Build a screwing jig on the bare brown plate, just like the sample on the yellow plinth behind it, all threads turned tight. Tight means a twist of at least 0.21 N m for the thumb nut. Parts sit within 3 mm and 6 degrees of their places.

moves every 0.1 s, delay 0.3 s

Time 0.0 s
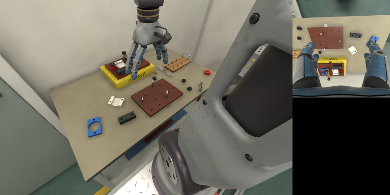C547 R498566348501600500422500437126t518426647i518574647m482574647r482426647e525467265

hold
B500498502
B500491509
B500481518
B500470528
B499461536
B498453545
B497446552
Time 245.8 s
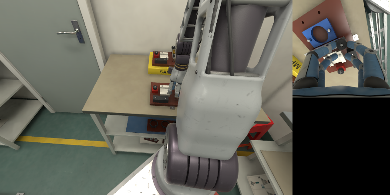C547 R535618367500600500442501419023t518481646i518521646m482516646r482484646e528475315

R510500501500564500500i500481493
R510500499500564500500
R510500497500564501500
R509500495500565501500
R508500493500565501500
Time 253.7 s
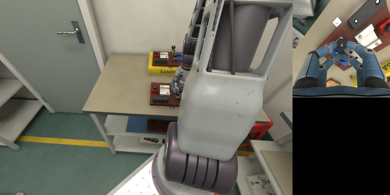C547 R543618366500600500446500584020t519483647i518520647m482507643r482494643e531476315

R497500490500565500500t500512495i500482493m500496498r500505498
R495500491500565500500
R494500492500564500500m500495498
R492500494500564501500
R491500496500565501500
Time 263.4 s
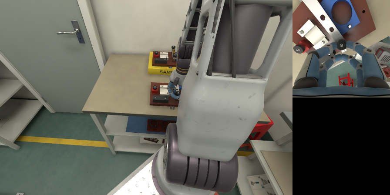C547 R536618361500600501579500438019t517483647i518519647m482505642r482496642e528474312

R500498500t500499500i500499500m500500501r500500501
Ri500501500m500501500r500499500
hold
Rt500500499m500500499r500500499
Rt500498499i500501499m500501499r500498499
R500498500t501494499i500505499m500509501r500491501
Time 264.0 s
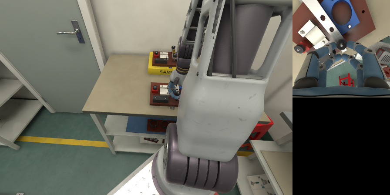C547 R536618361500600501578500438025t516481647i518522647m482507643r482493643e528474312

R500494500t502493500i500506499m500512503r500487503
R500489500t502497501i500504500m500513504r500487504
R500485500500499500500i500499500r500491503
R504486501500492500500m500505501
R509488502499483500500m500503500r500497500
R519493504499471500500m500502500r500498500
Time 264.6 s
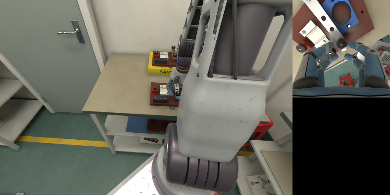C547 R536615361500600501578500438036t518475647i518527647m482520646r482480646e527472308

R526496505500462499500
R533500506500458499500
R535502507500457499500
R538504507500457500500
R539505507500457499500
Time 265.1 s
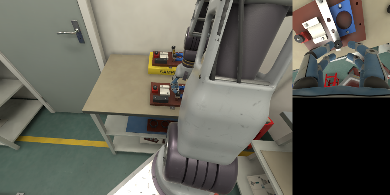C547 R544611362500600501597500476033t518476647i518524646m482523646r482477646e531472307

R540507507500457499500
R540508508500457499500
R540508508500457499500
R540509508500456499500
R539510507500456499500
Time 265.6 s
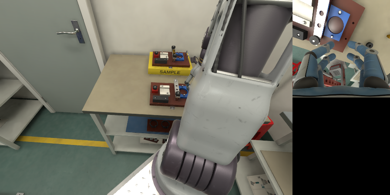C547 R563613366500600500588500548033t518476647i518524646m482523646r482476646e541476313

R538512507500457499500
R536513507500457499500
R535513507500458499500
R528512506500463499500
R521511504500469499500
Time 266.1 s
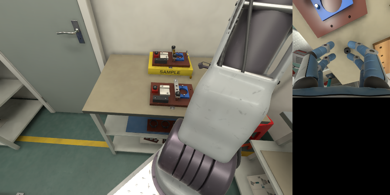C547 R582618369500600500532500595033t518476647i518524646m482523646r482476646e552482320

R513509503500478499500
R508507501500486499500
R504505501500493500500
R502504500
R501503500
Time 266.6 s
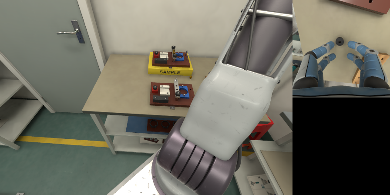C547 R593624372500600500479500598033t518476647i518524646m482523646r482476646e559487324

hold
hold
hold
hold
hold
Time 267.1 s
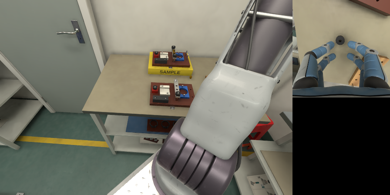C547 R594625372500600500475500597033t518476647i518524646m482523646r482476646e560488325

hold
R499505500500497500500
R499509500500494500500
R499514500500492500500
R500514500500493499500
R500512500
R500508500500498500500
R500504500
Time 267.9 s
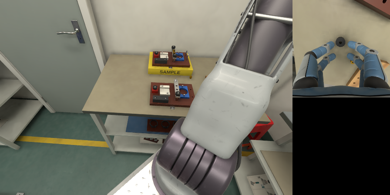C547 R594630372500600500466500594033t518476647i518524646m482523646r482476646e561490327

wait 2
Rt500503499i500499500m500499500r500501500
Rt500506499i500495500m500496500r500504500
hold
Rt500505500i500495500m500496500r500504500
Rt500501500i500499500m500496500r500504500
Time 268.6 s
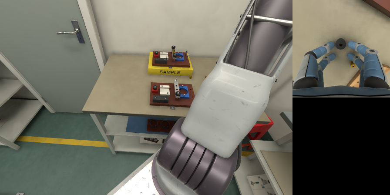C547 R594632372500600500465500594031t518477647i518524646m482523646r482477646e562491328

Rt500499500m500496500r500504500
Rr500504501
Rt500504499i500494498m500497499r500503499
Rt500509498i500489497m500493497r500507497
Rt500511496i500486495m500489495r500510495
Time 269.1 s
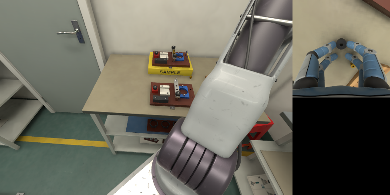C547 R594632372500600500465500594025t518480647i518521647m482517646r482483646e562491328

Rt500509497m500491497
R500499500t500510497i500485495m500494498
R500497500
R500495500r500502500
R500493500
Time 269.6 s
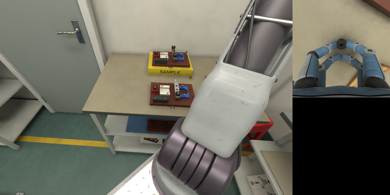C547 R594632372500600500465500594021t518482646i518519646m482507642r482493642e562491328

R498492501500497500500
R496491502500493500500
R491490504500485500500
R485488505500476500500
R476484509500466500500
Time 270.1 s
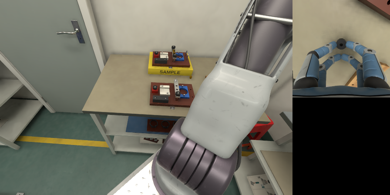C547 R594629372500600500462500593021t518482647i518519646m482507642r482493643e560489327

R468482512500460500500
R462482515500456500500
R459483516500455500500
R458484517500455500500
R457485516500456500500
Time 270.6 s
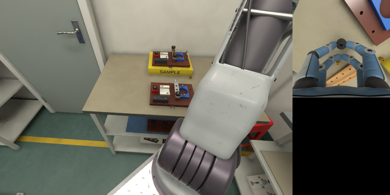C547 R583622376500600500422500562021t518482647i518519646m482507642r482493643e551484325

R457486516500456500500
R457487517500455500500
R457488517500455500500
R458489517500455501500
R460492515500456501500
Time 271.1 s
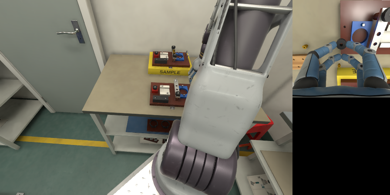C547 R562614384501600500401501489021t518482647i518519646m482507642r482493643e539481324

R463495514500457500500
R470497511500462500500
R477500509500469500500
R486502505500478501500
R491503504500486501500
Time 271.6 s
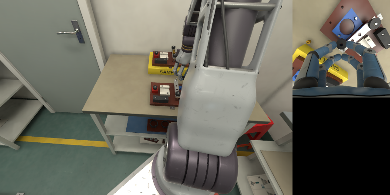C547 R542610392501600500436500423021t518482647i518519646m482507642r482493643e530481325

R496503502500493500500
R498503501
R500502500
hold
R500501500
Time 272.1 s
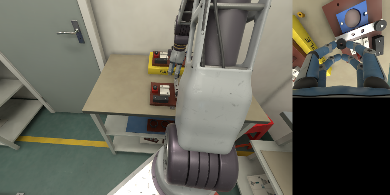C547 R536611394500600500461500408021t518482647i518519646m482507642r482493643e528482327

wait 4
R500501500
R500503501
R500505502
R500506502
R500506501
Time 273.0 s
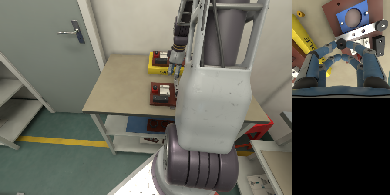C547 R536612394500600500461500408021t518482647i518519646m482507642r482493643e528482328

R500506500
R500506500t500511496i500486496
R500507499
R500507499
R500505500
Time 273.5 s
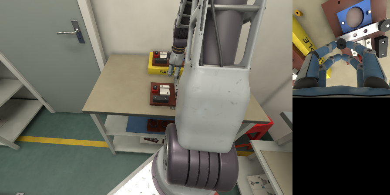C547 R536615395500600500461500408021t518482647i518519646m482507642r482493643e529483330

hold
hold
hold
R500500501501507500500t500512495i500484494m500496498r500504498
R501500502501515500500t500513495i500483494r500505498
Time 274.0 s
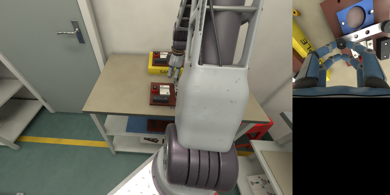C547 R536617395500600500461500408021t518482647i518519647m482507642r482493643e529484331

R503500503500529501500
R504500505500542501500
R506500505500554501500
R508500505500560500500
R510501503500563501500
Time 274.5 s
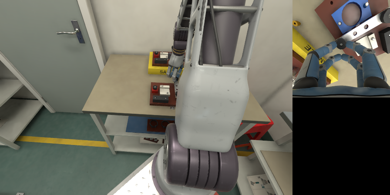C547 R537617396500600500431500428020t518482647i518519647m482506642r482494643e529484332

R510501501500564501500
R510500498500564501500
R509500496499564500500
R509500494500564500500
R507501493500564501500
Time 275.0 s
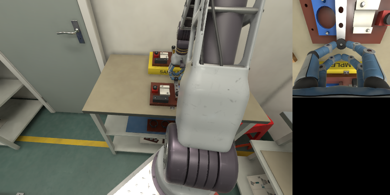C547 R542617397500600500403500526020t518482647i518519647m482506642r482494643e532485333

R505500491500564501500
R503501490500564501500
R501500490500564500500
R499500490500564500500
R496501490500564501500
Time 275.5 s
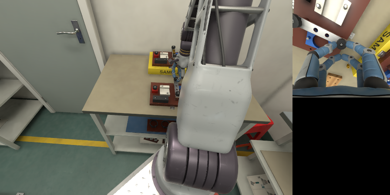C547 R545617394500600500479500598020t518483647i518519647m482506642r482494643e533484331

R494500491500564501500
R493500493500564501500
R491501495500564500500
R490501496500564500500
R490500498500564501500
